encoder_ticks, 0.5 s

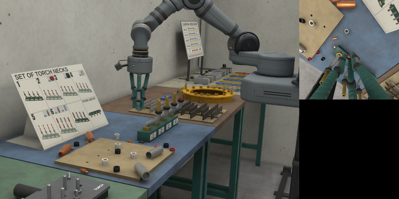R joints 25 -58 45 88 -15 53 115, 558 171 119, 2 0 -100, 100 -9 2, 18. Torso joints 888. Base. Camera -117 1579 475, 40 -89 -21, -91 -41 3
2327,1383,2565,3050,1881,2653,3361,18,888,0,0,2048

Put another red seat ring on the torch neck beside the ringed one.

2440,1322,2354,3236,1872,2696,3379,14,888,0,0,2048
